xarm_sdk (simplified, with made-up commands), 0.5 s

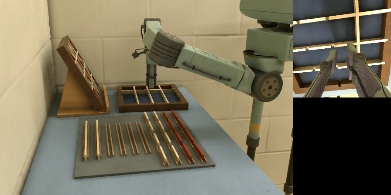R 474 -400 892, 1 0 -100, -35 -94 0, 18. Base. Camera 956 851 1281, -33 -89 -32, -94 34 0
arm.set_servo_cartesian([473.7, -400.3, 892.0, 179.8, -0.4, -20.6])
arm.set_gripper_position(127)
base.move(0.0, 0.0, 0.0)

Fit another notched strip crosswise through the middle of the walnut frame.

arm.set_servo_cartesian([556.6, -302.5, 910.8, 180.3, -0.1, -41.3])
arm.set_gripper_position(124)
